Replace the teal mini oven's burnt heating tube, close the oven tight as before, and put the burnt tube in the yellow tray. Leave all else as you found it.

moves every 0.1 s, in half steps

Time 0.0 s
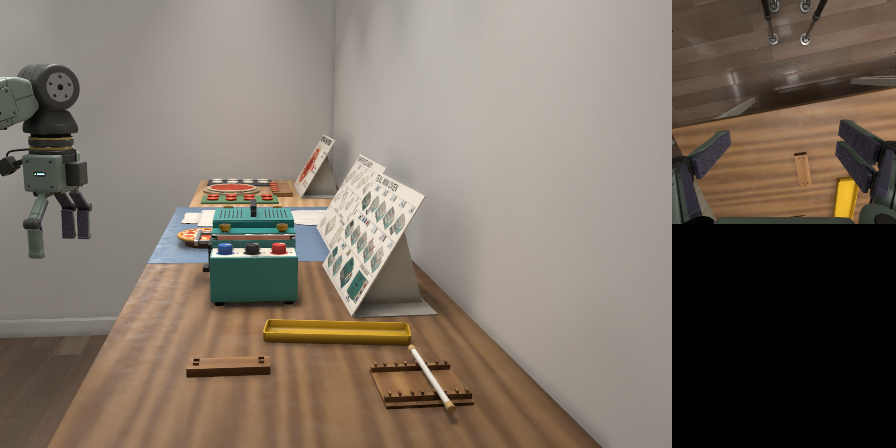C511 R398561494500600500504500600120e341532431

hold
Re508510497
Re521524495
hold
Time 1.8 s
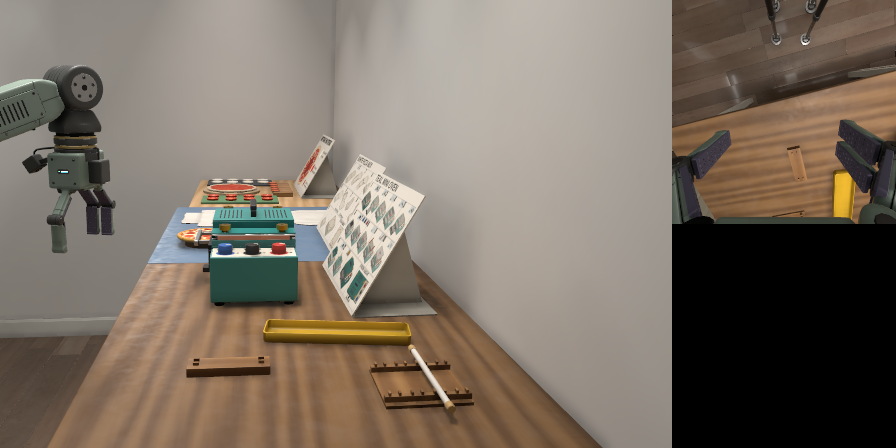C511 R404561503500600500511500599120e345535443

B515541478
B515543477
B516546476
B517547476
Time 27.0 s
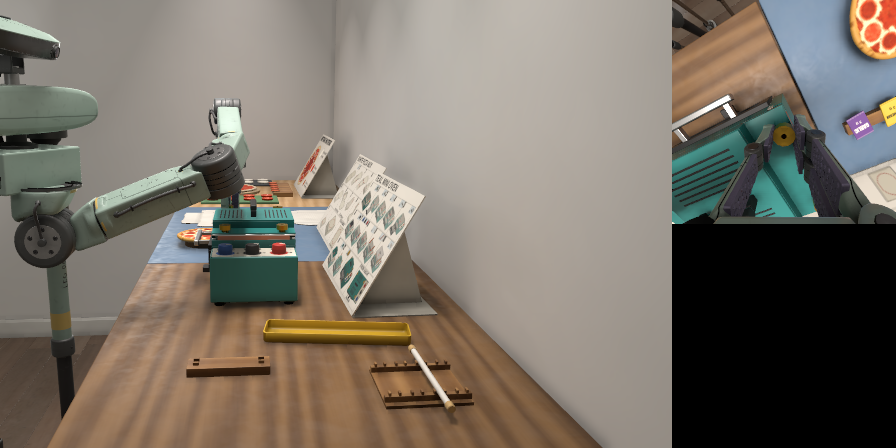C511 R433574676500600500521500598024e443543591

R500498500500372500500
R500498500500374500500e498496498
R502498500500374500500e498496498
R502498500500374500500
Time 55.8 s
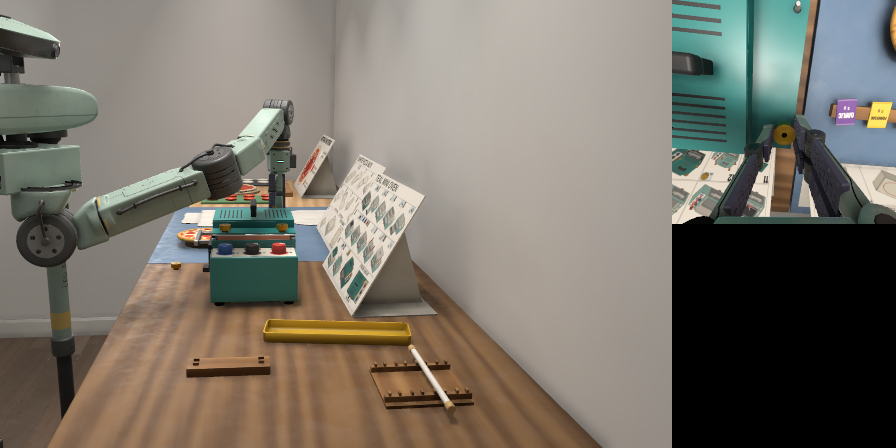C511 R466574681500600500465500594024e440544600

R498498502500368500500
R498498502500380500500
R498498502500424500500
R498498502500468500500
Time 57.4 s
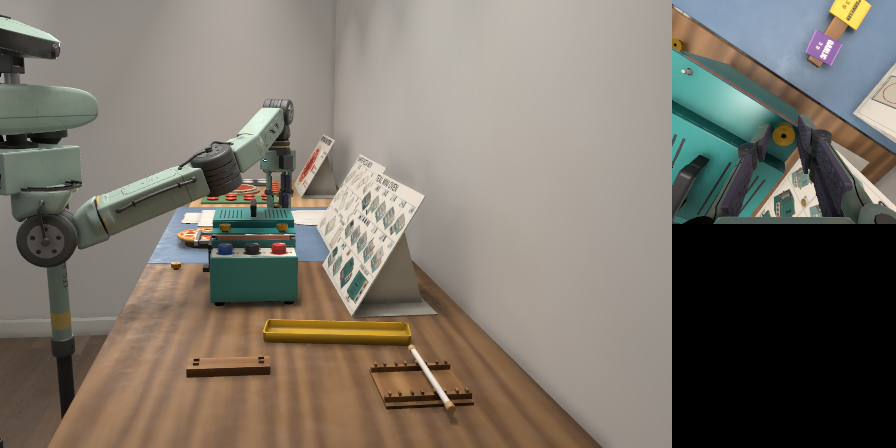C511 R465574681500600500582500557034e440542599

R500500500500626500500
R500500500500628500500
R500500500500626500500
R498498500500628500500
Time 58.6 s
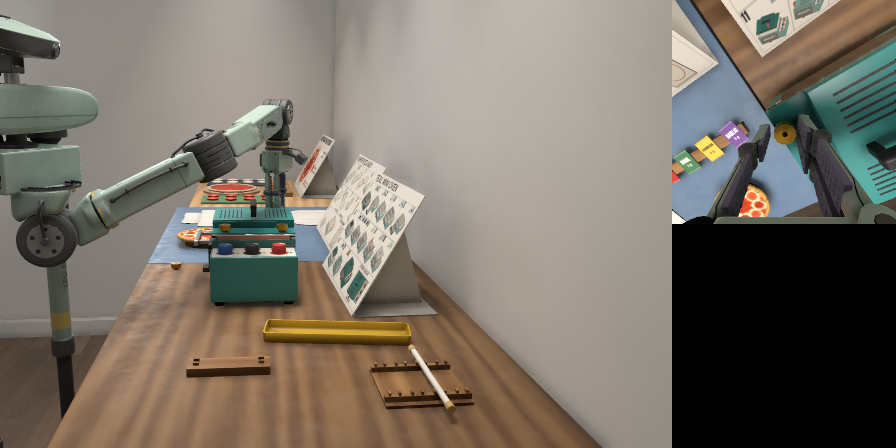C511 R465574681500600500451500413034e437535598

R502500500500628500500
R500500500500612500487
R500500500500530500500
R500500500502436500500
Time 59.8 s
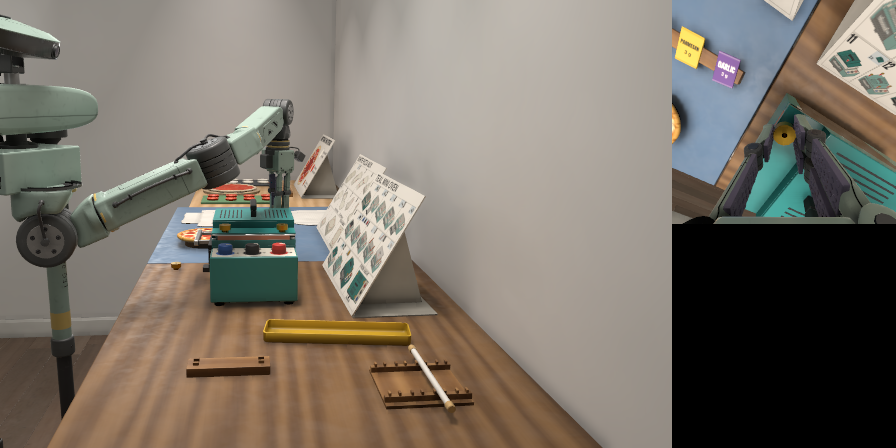C511 R465574681500600500573500431024e438538599

R500498502502370500500
R500498502502372500500
R500498502502372500500
R500498502502372500500
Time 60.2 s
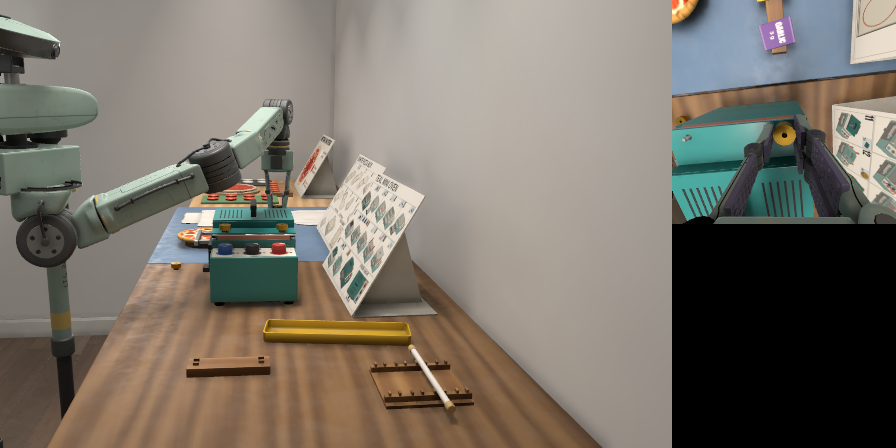C511 R465574681500600500599500513024e439541599

R500498502500374500500
R500498502500372500500
R500498502502374500500
R500498502502370500500
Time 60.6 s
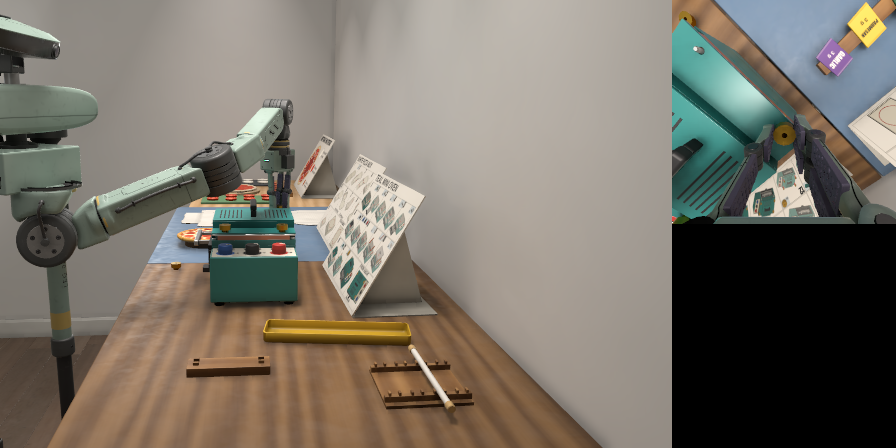C511 R465574681500600500552500586024e440543599

R500498502500372500500
R498498502500372500500
R498498502500374500500
R498498502500370500500
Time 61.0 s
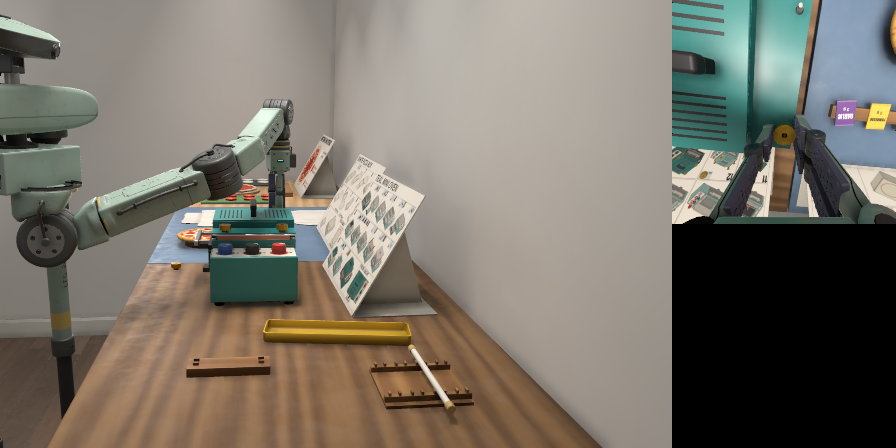C511 R466574681500600500464500593024e440544600

R498498502500372500500
R498498502500382500500
R498498502500424500500
R498498500500468500500
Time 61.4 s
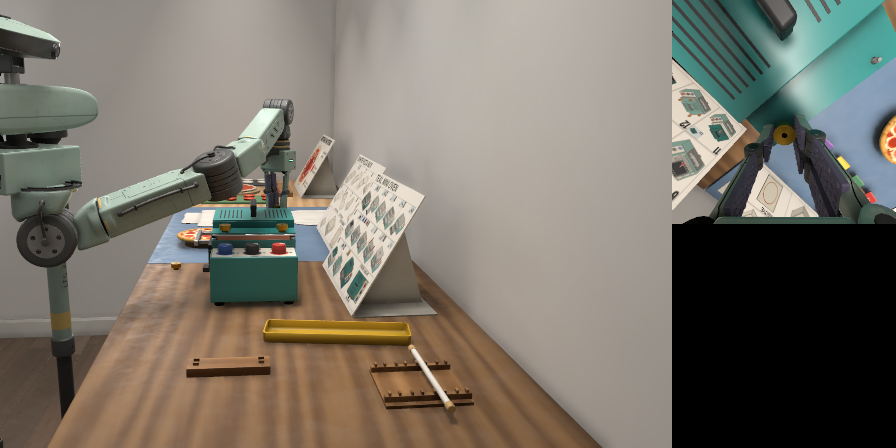C511 R466574681500600500414500551024e440545600

hold
hold
R498498500500550500510
R498498500500600500500
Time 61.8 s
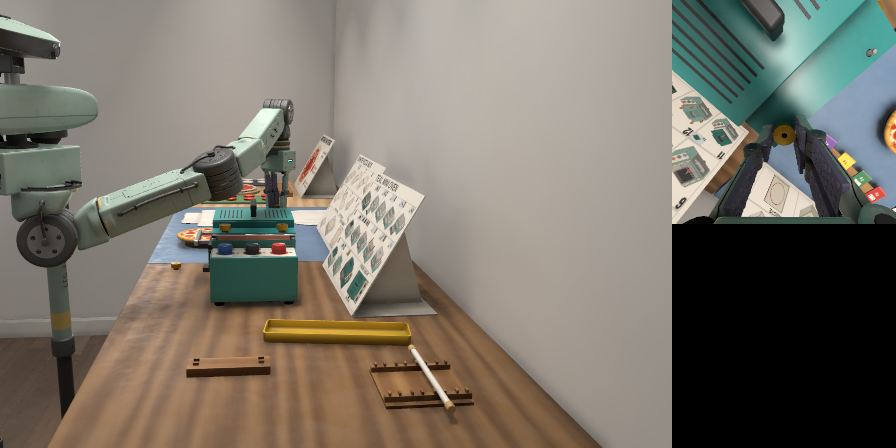C511 R465574681500600500426500567028e440545600

R498498500500626500500
R502500500500630500500
R502502500500628500500
R500500500500626500500
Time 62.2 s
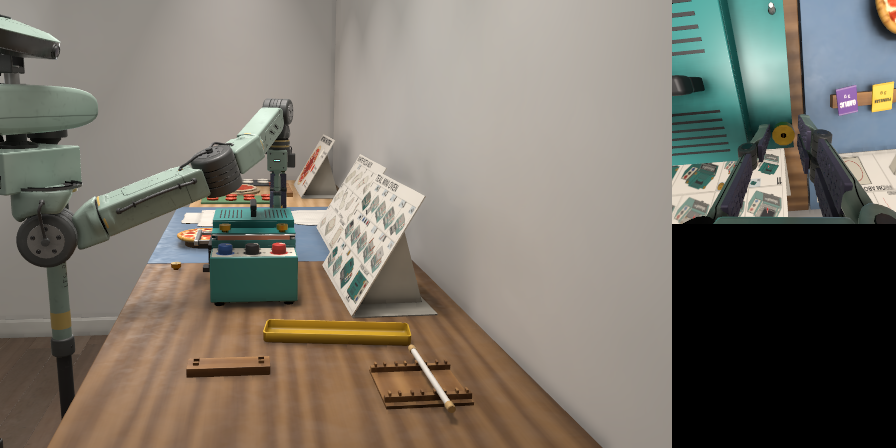C511 R465574681500600500506500600034e440543600

R498500500502626500500e502500498
R500500500502628500500
R500502500500630502500
R500500500500626502500
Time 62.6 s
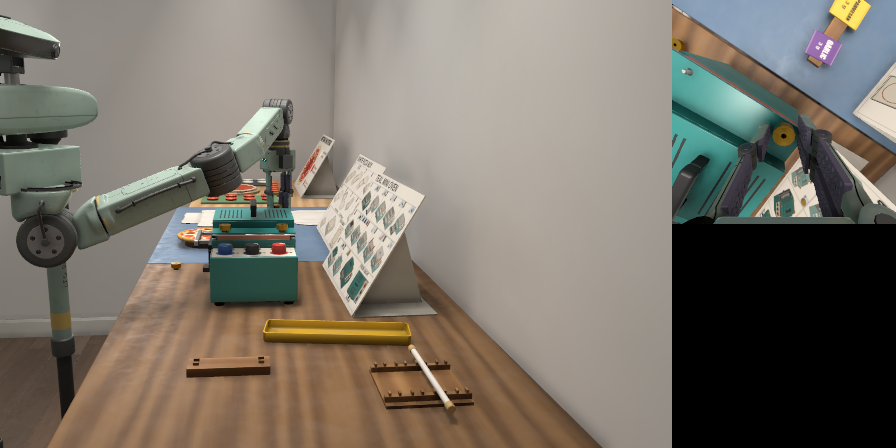C511 R465574681500600500583500556034e440542599

R500500500500626500500
R500498500500626500500
R500500500500628500500
R500500500500626500500
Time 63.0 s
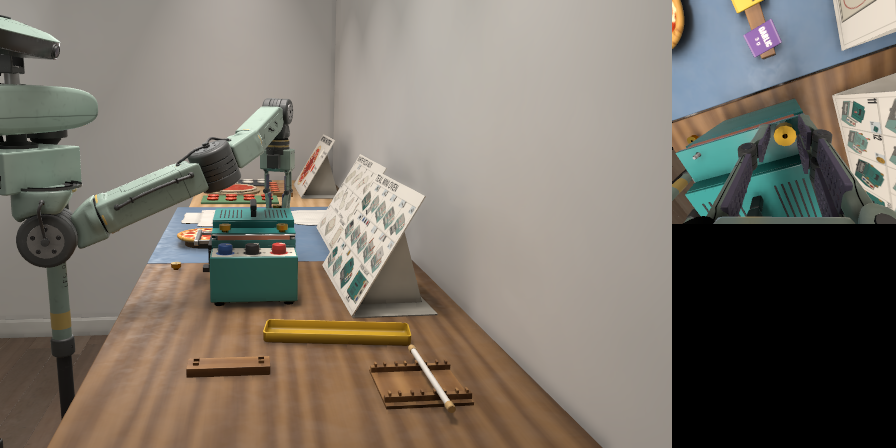C511 R465574681500600500596500471034e439540599

R500500500500628500500
R500498500500626500500
R500500500500628500500
R500500502502626500500
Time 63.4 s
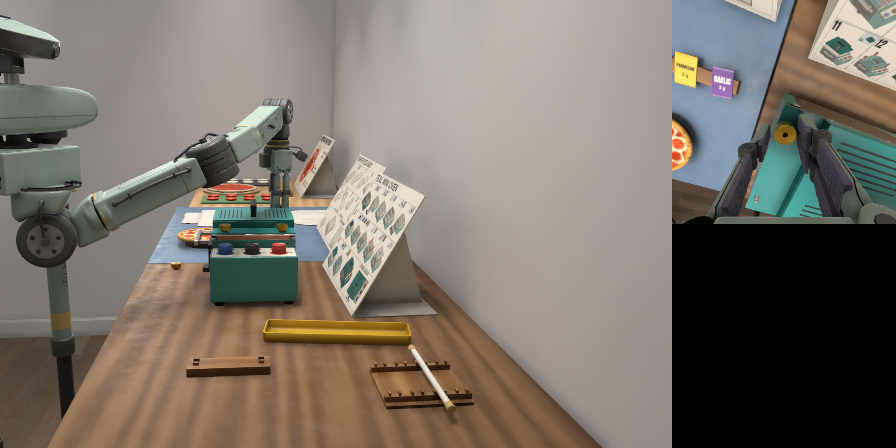C511 R465574681500600500538500407034e438538599

R502500500500626500500
R502498500500628500500
R500500500500630500500
R500500500500626500494
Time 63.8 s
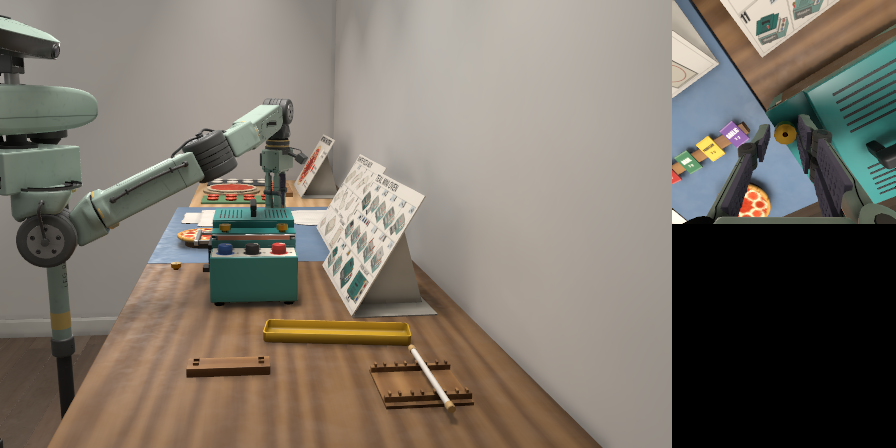C511 R465574681500600500450500413034e437535598

R502500500500626500500
R500500500502610500488
R498500500500528500500
R500500500500436500500
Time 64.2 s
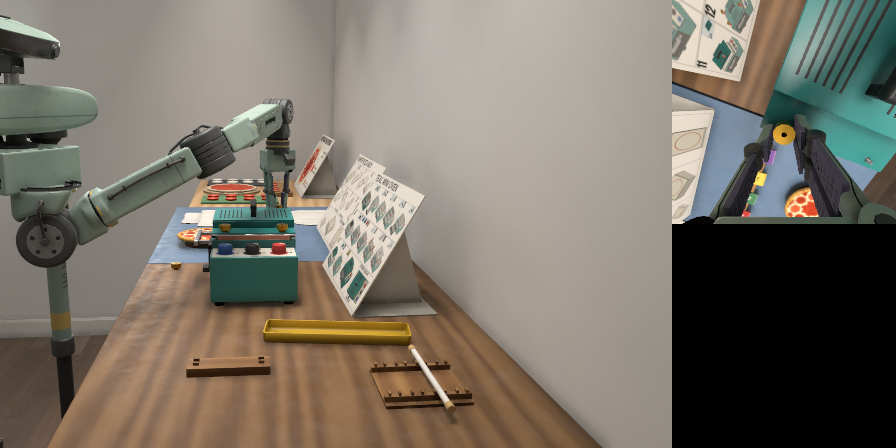C511 R465574681500600500418500443025e436533598

R500500502500384500500
R500500500500374500495
R500500502500370500500
R500498502500372500500
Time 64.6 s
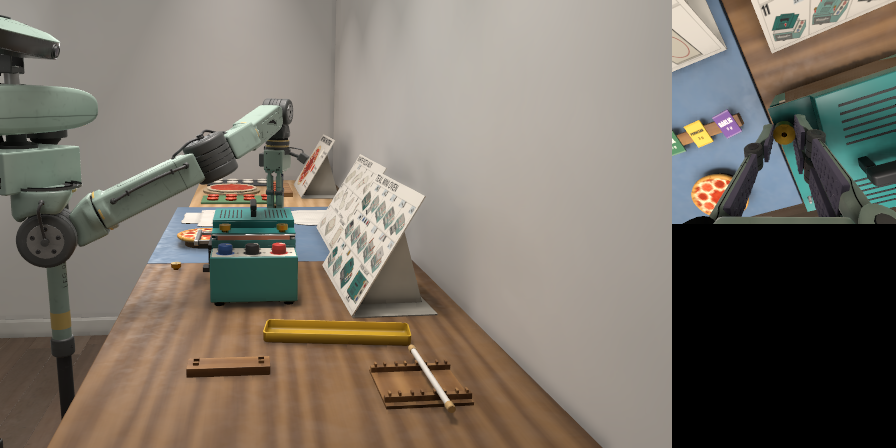C511 R465574681500600500492500400024e437536598

R500498502500374500500
R500498502502374500500
R500498502502372500500
R500498502502372500500
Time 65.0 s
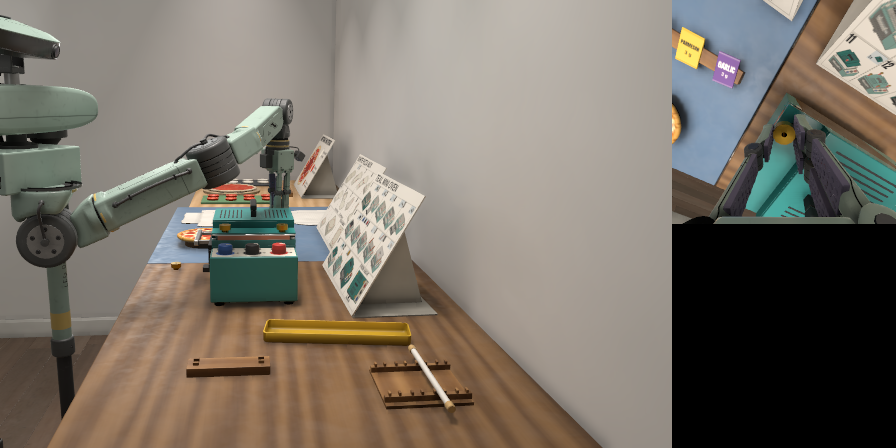C511 R465574681500600500572500431024e438538598

R501498504502370500500
R501498504500372500500
R501498504502372500500
R501498504502370500500
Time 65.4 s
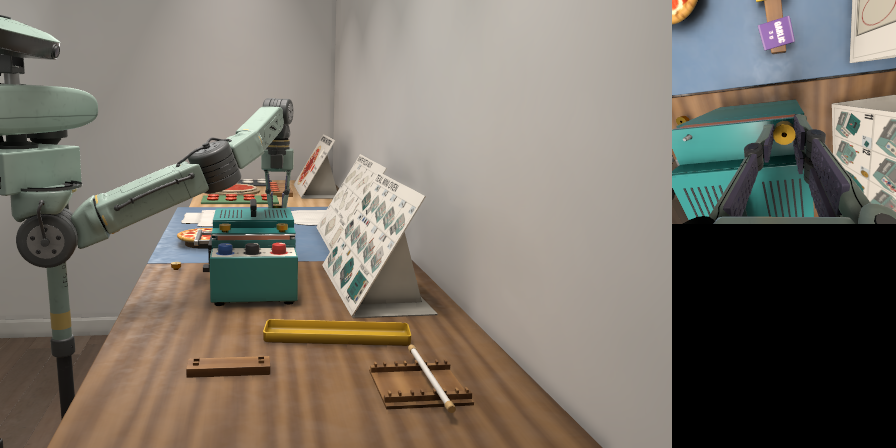C511 R465574681500600500599500514024e439541599

R499498504502372500500
R499498504502374500500
R499498504502372500500
R498498502500370500500
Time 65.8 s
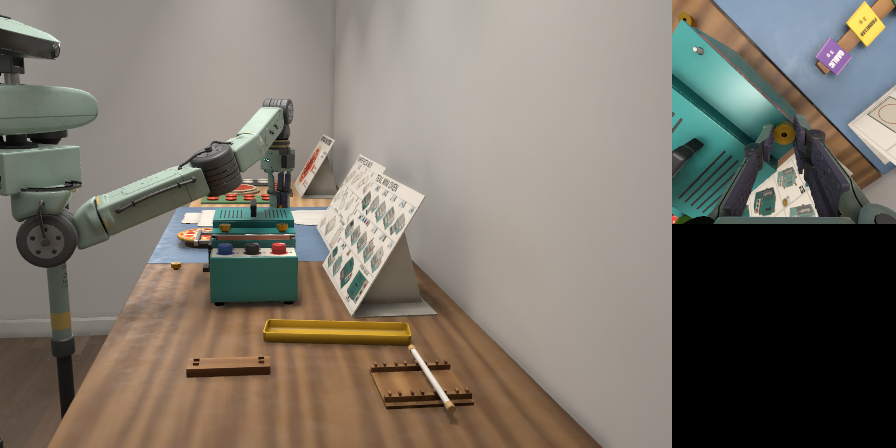C511 R466574681500600500552500585024e440542599

R498498502500370500500
R498498502500370500500
R498498502500370500500
R498498502500372500500
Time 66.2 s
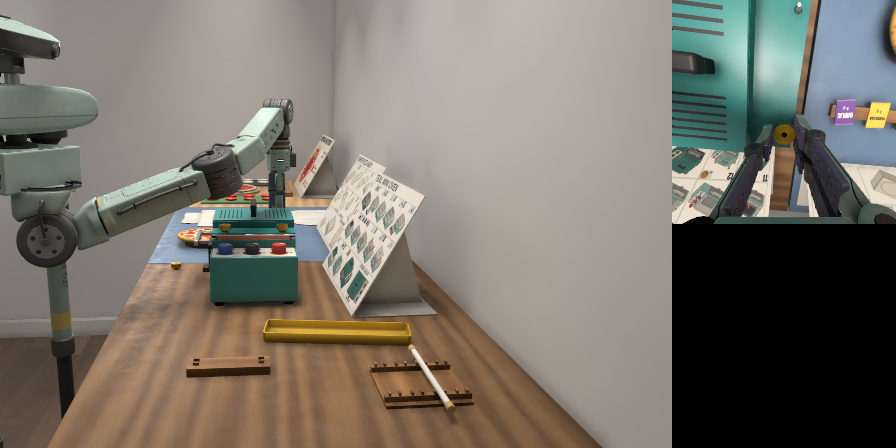C511 R466574681500600500464500593024e440544600

R498494502500372500500
R498492500500382500500
R498494500500420500500
hold
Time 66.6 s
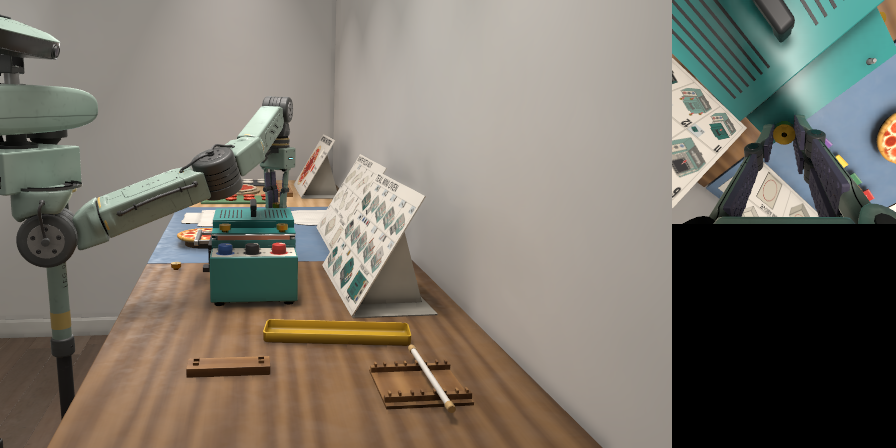C511 R465573681500600500414500550024e440544600

hold
hold
R500484500
R498468498
R487460494
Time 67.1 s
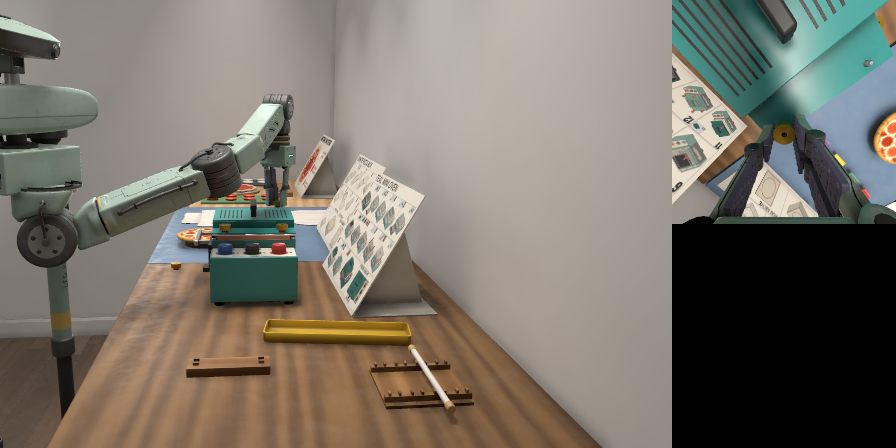C511 R465570681500600501414500550024e439543601

R471464486
R443472475
R417476465
R400484457498502500500
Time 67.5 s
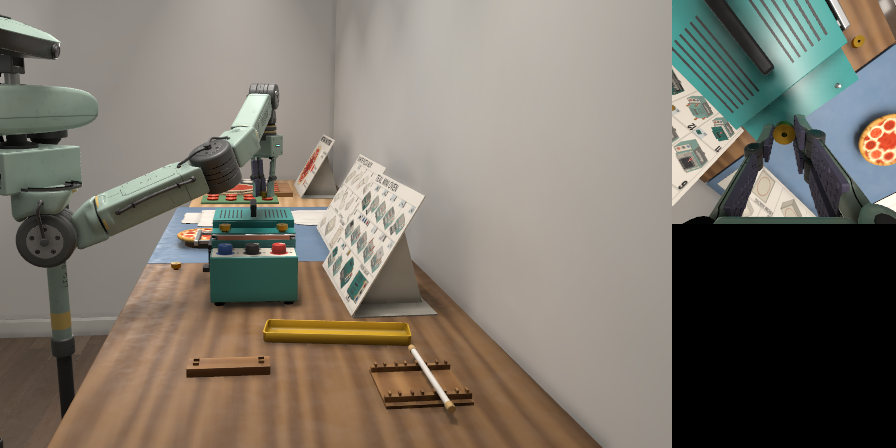C511 R455564677501600501414501551024e440540595

R395490454498512502500e507478442
R393502454499540504500e501470441
R393510454501568504500e502478449
R396520456501586504500e501488457
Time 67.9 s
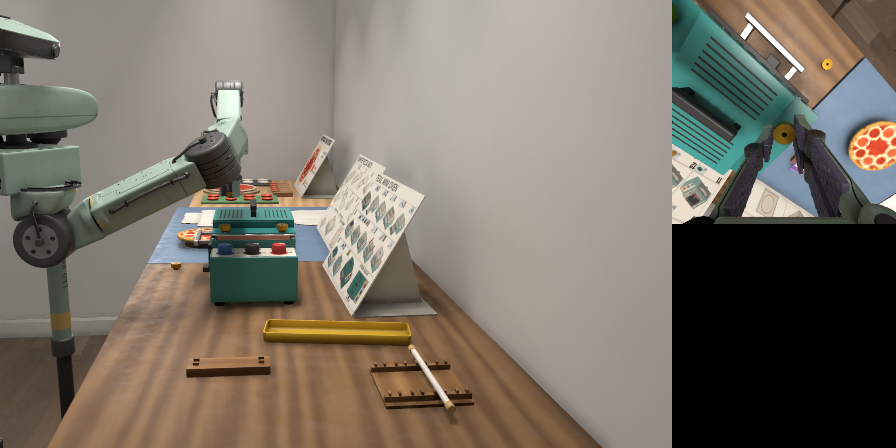C511 R434564667501600501429500570024e441535583

R396528456500598502500
R402538459499602504500
R405550461499608504500
R415564463501608504500e498492474
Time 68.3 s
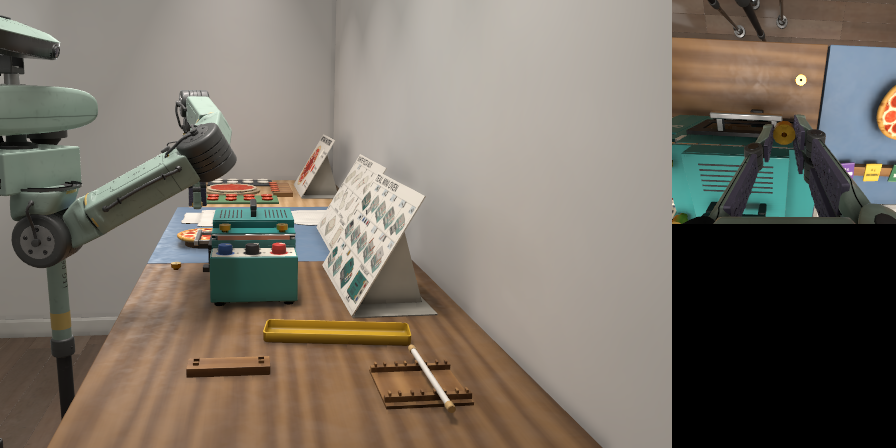C511 R413571659501600500491500600024e439530575

R424572466500606502500e510514486
R435584472500604502500e527550504
R446596478500604502500e533570517
R459606484500600502500e529572520
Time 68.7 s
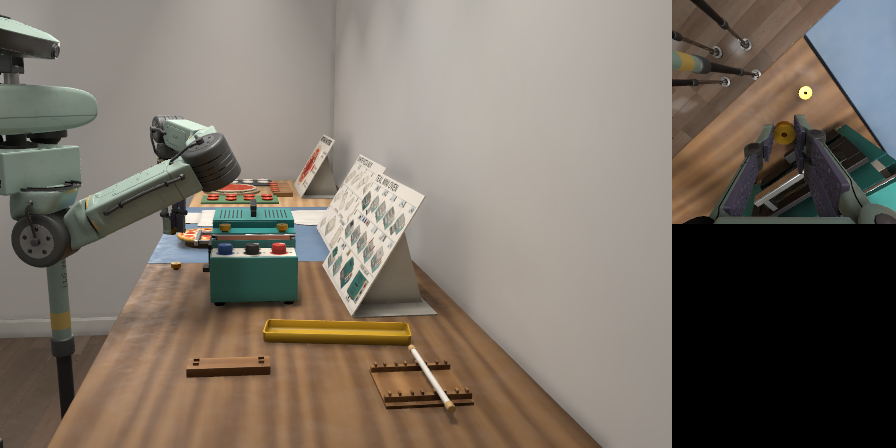C511 R400588653501600500561500580024e443538575

R472606490500592502500e515538508
R483596493500574502500
R491580495502552500500
R498556498502528500500
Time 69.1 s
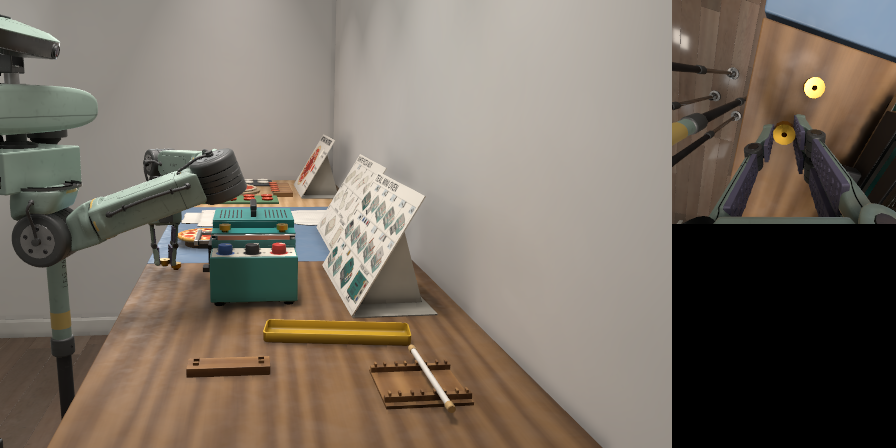C511 R396608651500600500592500539024e445543576

R500536500
R500516500
R500506500
hold
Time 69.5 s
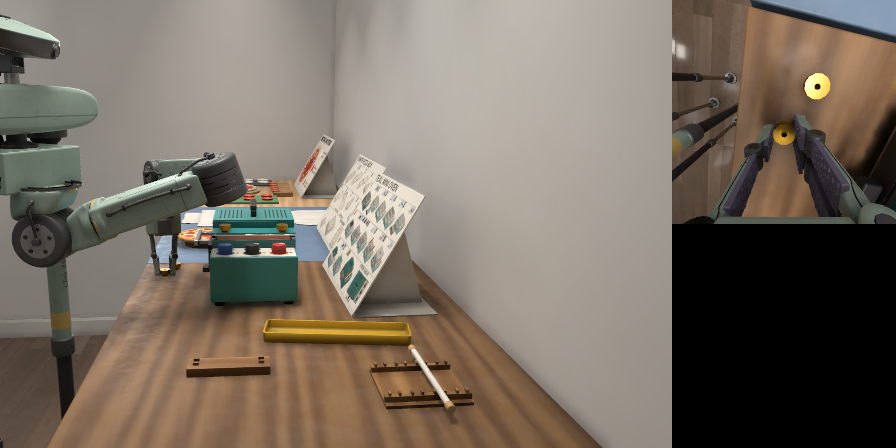C511 R396613651500600500594500534024e446544576

hold
R500502500500500500514
hold
hold
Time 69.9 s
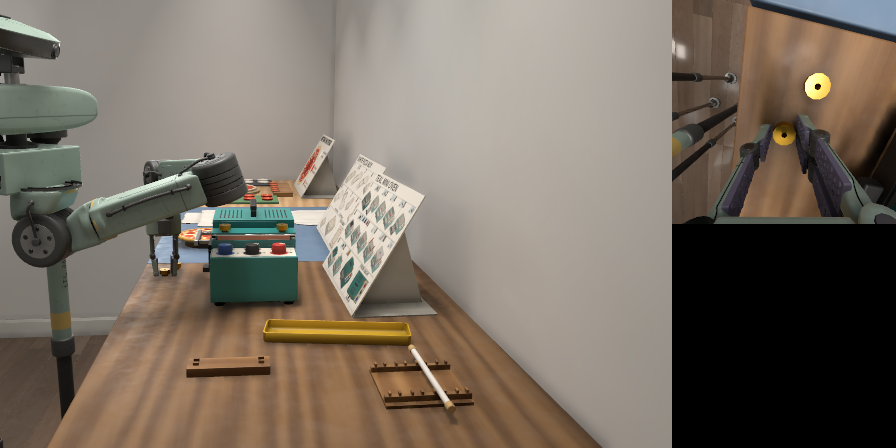C511 R396613651500600500594500534035e446544576

hold
hold
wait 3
R500480500
R500456500500504500500e497490494
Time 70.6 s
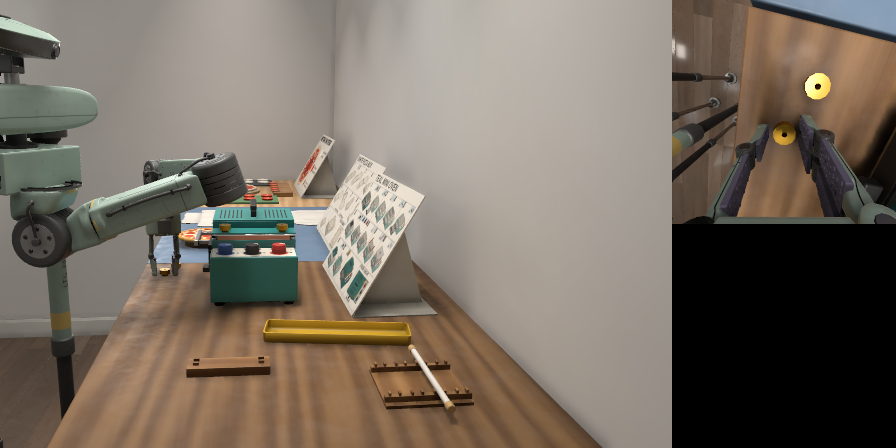C511 R395612651500600500594500534038e446544576

R502434500500520500500e499498496
R506422499500540500500e497490492
R517408495500562502500e496488486
R529398489498578500500e490470475
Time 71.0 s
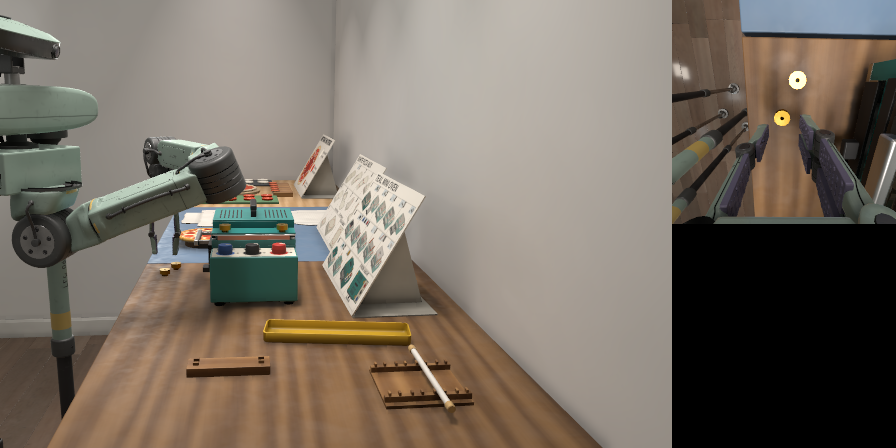C511 R397596651500600501600500510038e445542574

R542398483498590500500e481452458
R553404479498596500500e482456452
R567412473500602500500e485468448
R576424469500602500500e479464443
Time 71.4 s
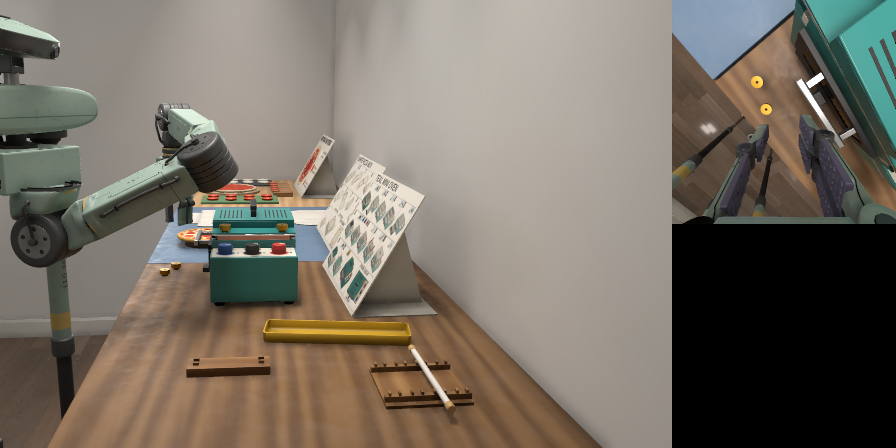C511 R407576647500600501584500446038e442534565

R586434466498604500500e483476446
R592440465498606500500e482480450
R599448462498610500500e480478451
R599458462500608498500e483486458
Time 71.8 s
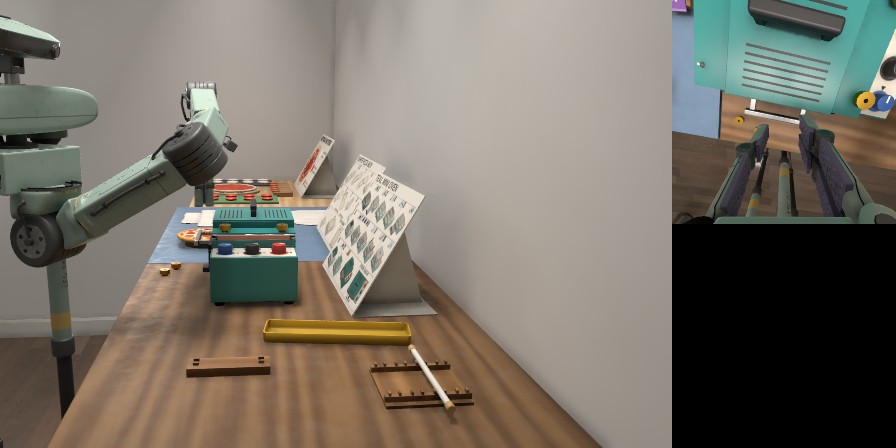C511 R426563640499600500524500403038e438529554

R601464459500608498500e484486462
R603472461500606500500e480484467
R605478459498602500500e490494475
R605484459498598498500e493496483
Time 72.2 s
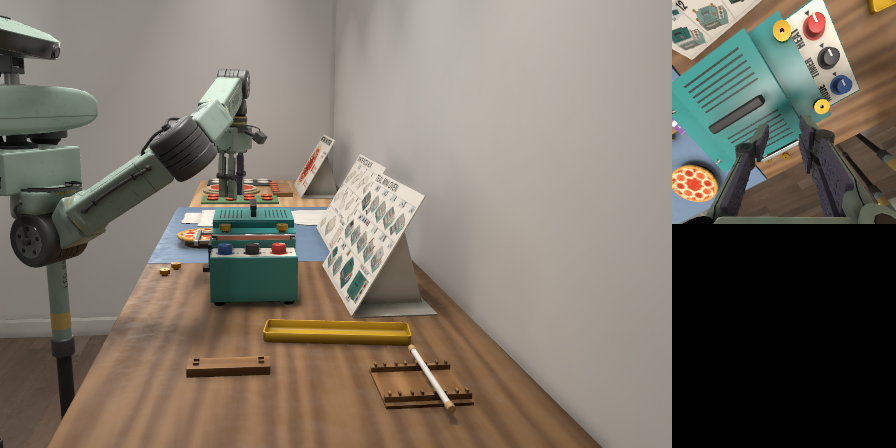C511 R446557631499600500452500412038e435527547

R609490458500596498500e490488485
R607496458500592498500e486484490
R595506462500578498500
R578516471500562498500
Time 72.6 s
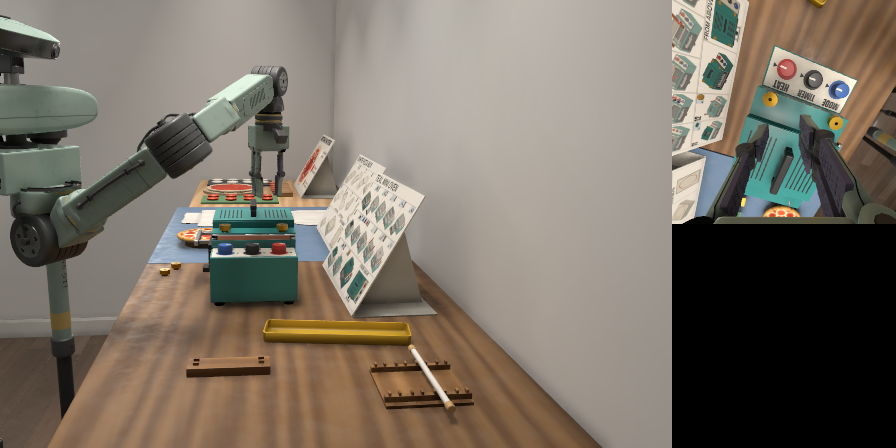C511 R467556623499600500409499458038e433525545

R552524482500540498500
R523528492500518498500
R506520499500506498500
hold
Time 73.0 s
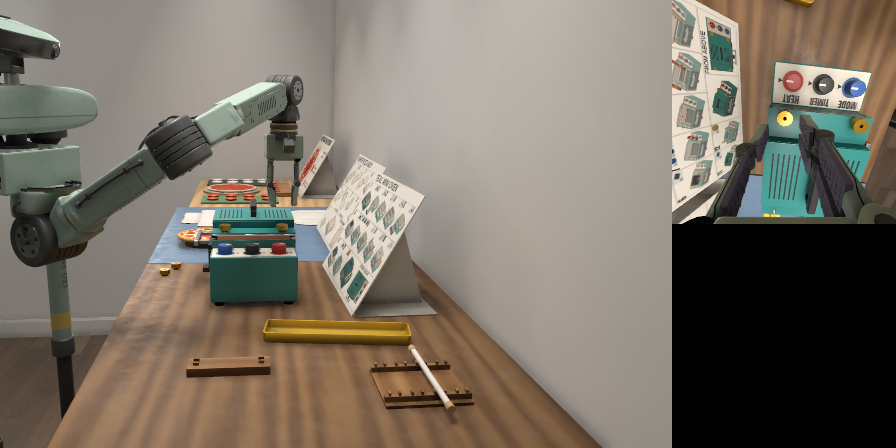C511 R474560621500600500403500476038e433526544

R500500500
hold
hold
hold
R498520500500522500500
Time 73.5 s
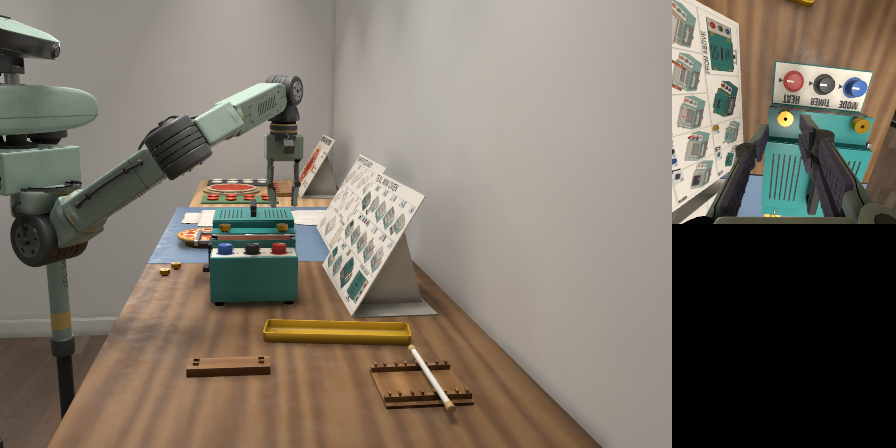C511 R474561621500600500403500477038e433526544

R498540500500542500500
R498556498500546500500e512526486
R498558498500538500500e520540485
R500550500500522502500e516534487
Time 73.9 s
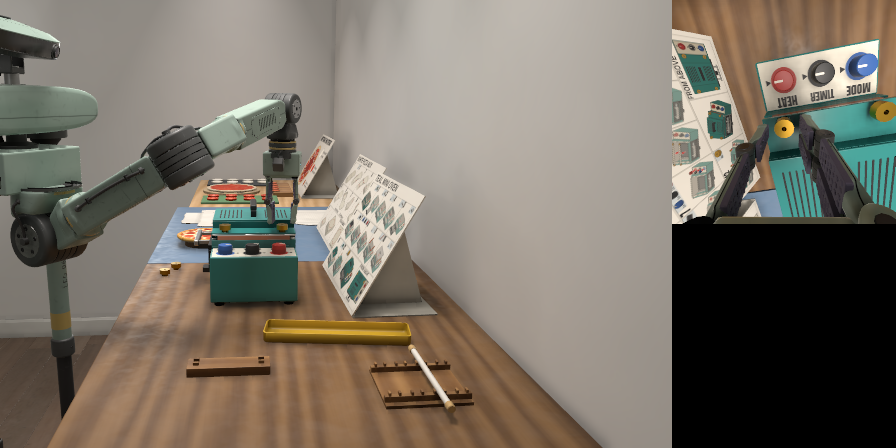C511 R474572620500600500400500507038e435530541

R500536500500508500479e507516493
R500518500
R500506500
R500500500
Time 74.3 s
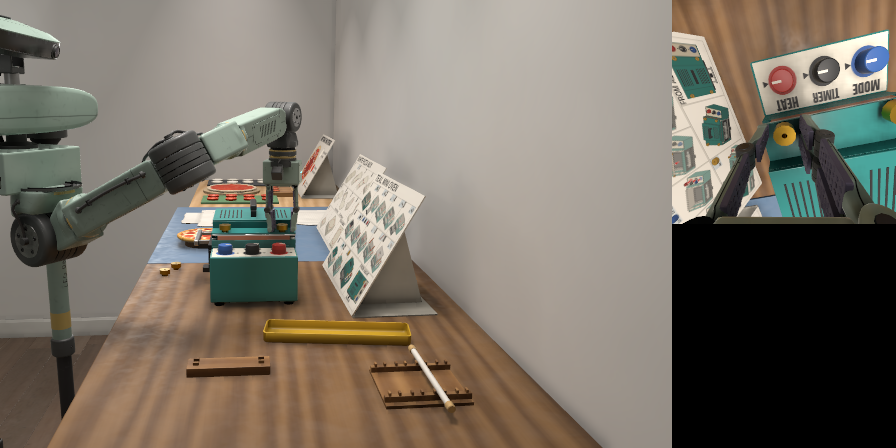C511 R474575620500600500400500508038e436532540

hold
hold
hold
hold
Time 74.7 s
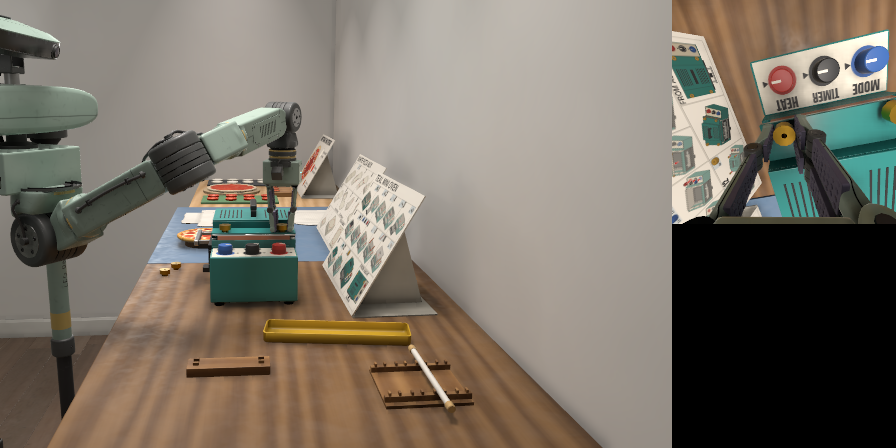C511 R474575620500600500400500508025e436532540

hold
hold
hold
R500500500500500500490
hold
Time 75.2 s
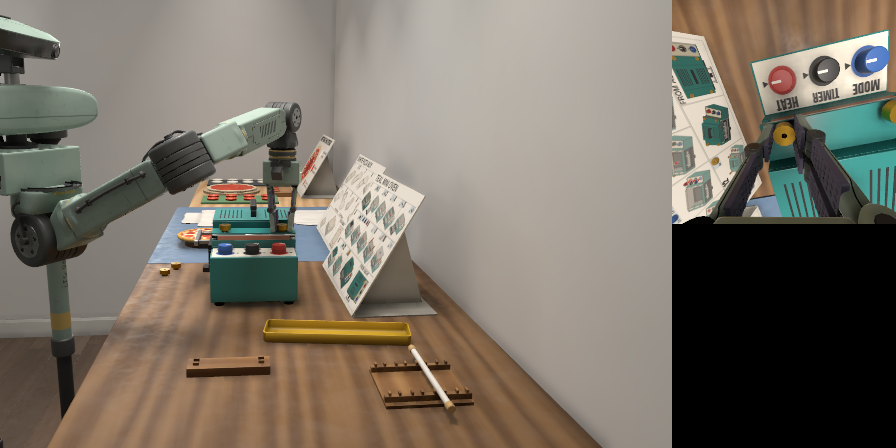C511 R474575620500600500400500508024e436532540

hold
hold
hold
R500500500500452500500
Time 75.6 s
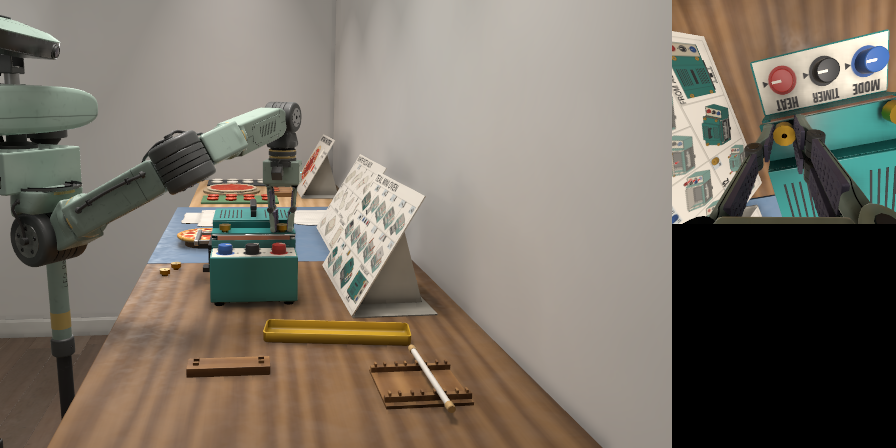C511 R474575620500600500400500506024e436532540

R500500500500402500500
R500500500500374500500
R500500500500374500500e521540505
R500498500500374500500
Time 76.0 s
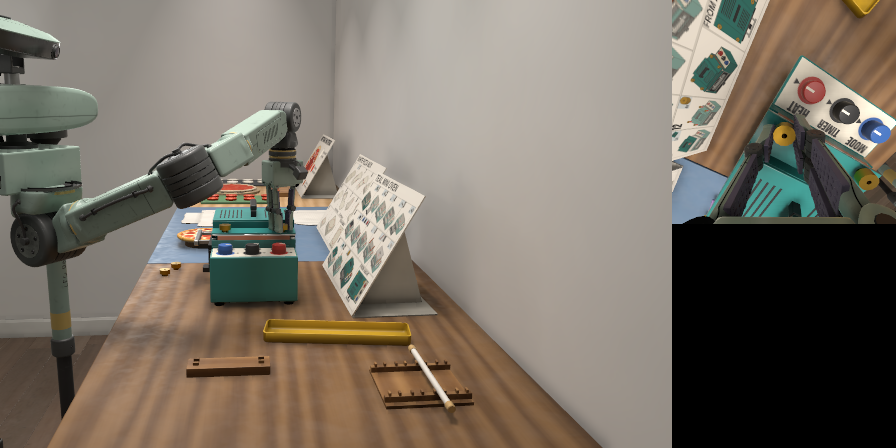C511 R474575620500600500430500429024e439539540

R500498500500374500500
R500498500500374500500e505508503
R500498500500374500500
R500498500500376500500e498496500
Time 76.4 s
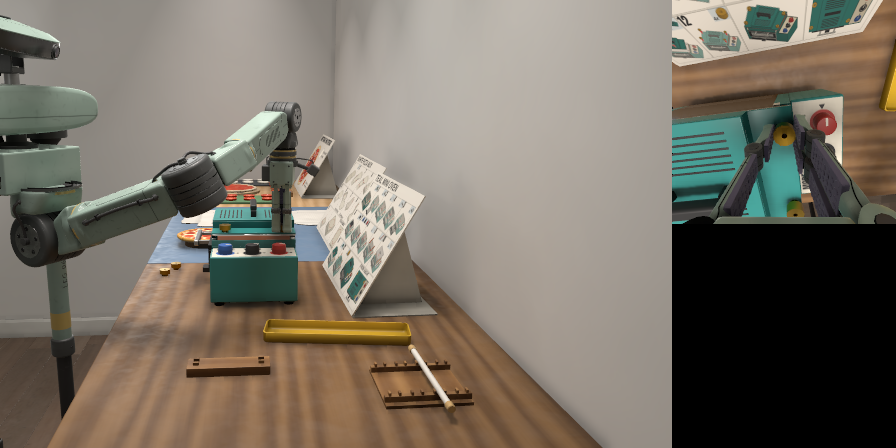C511 R474575620500600500511500401024e441543541

R500498500500376500500e500498502
R500498500500374498500
R500498500500372498500e500498500
R500498500500372500500
